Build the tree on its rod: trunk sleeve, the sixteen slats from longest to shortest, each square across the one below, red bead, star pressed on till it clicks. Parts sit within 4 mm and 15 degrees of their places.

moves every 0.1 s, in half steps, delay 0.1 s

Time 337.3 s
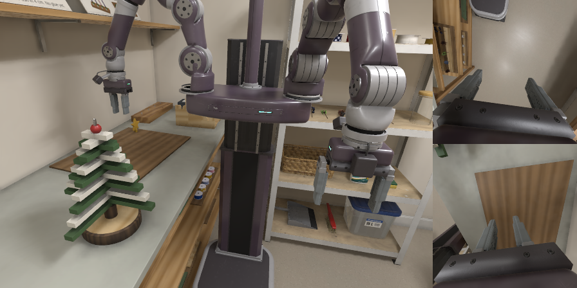C523 R405572496501600499403501525035e442455489 L565574353500600500598500480094e569469403

R467540607502504502500
R467540609502504502500
R469540609502504502500
R469542607
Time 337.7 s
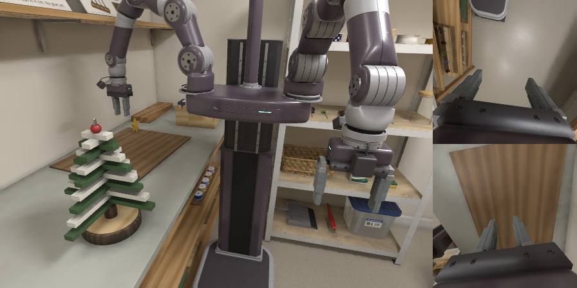C523 R397581518500600498404501527035e433464502 L565574353500600500598500480094e569469403

R469542607502504500500
R467540607
R467540607504502502500
R469540607504502502500
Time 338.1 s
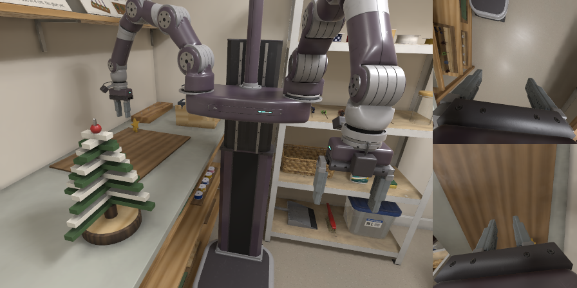C523 R390590539501600498404501529035e427476516 L565573353500600500598500480094e569469403

R471538603502502502500
R472536597
R475532584502502502500
R480528572
